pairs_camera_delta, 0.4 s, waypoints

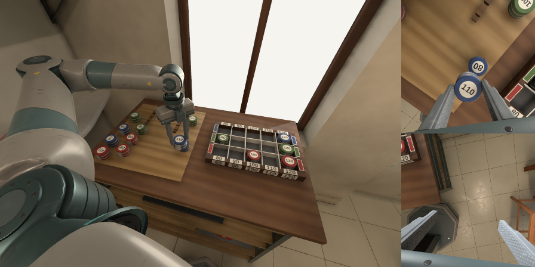R 518 167 253, 0 72 69, 82 39 -41, 128. L -89 22 649, 0 72 69, 84 -37 39, 55. Base. Head 35 43. Camera 579, 0 -72 -69

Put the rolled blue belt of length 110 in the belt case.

R: position x=+0 y=+0 z=-1 rotation rx=+0.1 ry=+0.0 rz=+0.0 | L: position x=+123 y=-18 z=+19 rotation rx=+0.2 ry=-0.2 rz=-0.9 grip=-10 | base forward=-1 left=+0 turn_left=+0.0
